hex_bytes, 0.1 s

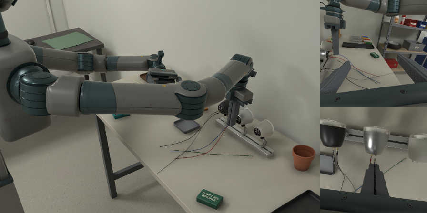R 233 795 1204, -9 99 7, 51 11 -85, 2. L 1 712 1328, 29 14 -94, -90 -30 -33, 128. Camera 912, -4 50 86, 100 7 0

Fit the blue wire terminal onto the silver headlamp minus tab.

80F80481B800800800FFF800800800800800800000
